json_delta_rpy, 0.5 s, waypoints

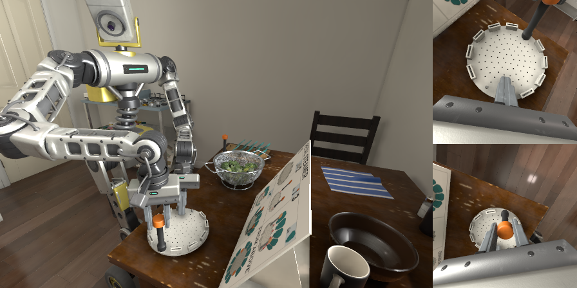R 476 -298 111, -1 0 -100, -77 -64 1, 30. L 436 -163 35, 29 -50 -81, -87 -50 -1, 0. Base. Camera 797 -573 484, -46 81 -37, 87 49 1

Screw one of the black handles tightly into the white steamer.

{"right": {"position": {"x": 2.4, "y": 3.2, "z": -1.2}, "rotation": {"roll": 0.1, "pitch": -0.2, "yaw": -1.1}, "grip": 0.00}, "left": {"position": {"x": -17.4, "y": 26.6, "z": 45.5}, "rotation": {"roll": -0.5, "pitch": 0.4, "yaw": -1.8}, "grip": 0.42}, "base": {"forward": -0.1, "left": 0.1, "turn_left": 0.0}}
